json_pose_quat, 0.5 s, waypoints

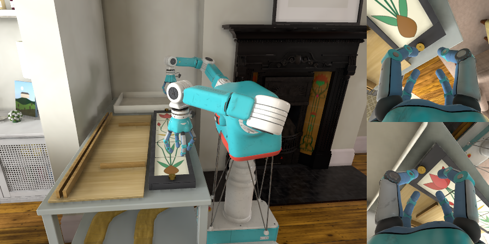R 397 -447 166, 1 1 -100, 2 100 1, 50, tips 0 -32 123, 32 0 123, 0 31 123, -32 0 123. L 375 377 164, 0 0 -100, -98 -20 0, 50, tips 0 32 123, 31 0 123, 0 -32 123, -32 0 123. Base. Camera 415 1133 562, -6 -93 -36, -100 7 0
{"right": {"position": [0.397, -0.447, 0.166], "rotation": [0.003, 0.010, 1.000, 0.004], "gripper": 0.050, "thumb": [0.000, -0.032, 0.123], "index": [0.032, 0.000, 0.123], "middle": [0.000, 0.031, 0.123], "ring": [-0.032, 0.000, 0.123]}, "left": {"position": [0.375, 0.377, 0.164], "rotation": [0.000, -0.775, 0.632, -0.002], "gripper": 0.050, "thumb": [0.000, 0.032, 0.123], "index": [0.031, 0.000, 0.123], "middle": [0.000, -0.032, 0.123], "ring": [-0.032, 0.000, 0.123]}, "base": [0.000, 0.000, 0.000]}

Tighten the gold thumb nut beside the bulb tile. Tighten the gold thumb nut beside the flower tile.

{"done": true}
